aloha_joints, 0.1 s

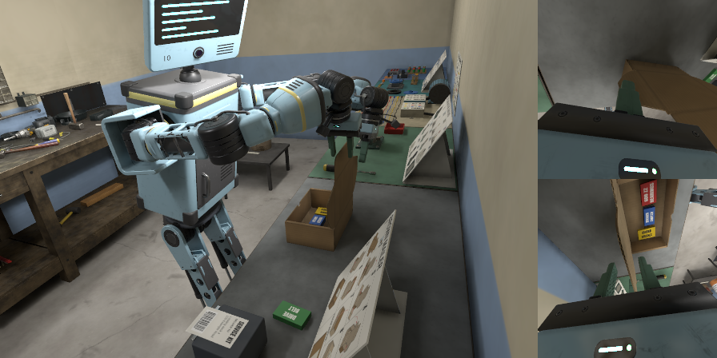R joints 108 17 -81 70 -76 89 -35, 537 -37 1173, 0 31 -95, -100 0 0, 38. L joints 103 30 -93 67 -69 85 -145, 557 170 1069, -11 -30 -95, 0 -95 30, 0. Torso joints 508. Base. Camera 768 -970 1548, -41 81 -42, 91 41 -9
[1.794, 0.525, -1.617, 1.170, -1.212, 1.476, -2.532, 0.00, 1.878, 0.305, -1.415, 1.222, -1.329, 1.547, -0.618, 0.35, 0.508, 0.000, 0.000, 0.000]

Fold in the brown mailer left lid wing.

[1.793, 0.528, -1.616, 1.170, -1.205, 1.485, -2.533, 0.00, 1.860, 0.308, -1.420, 1.228, -1.335, 1.531, -0.616, 0.02, 0.509, 0.000, 0.000, 0.000]
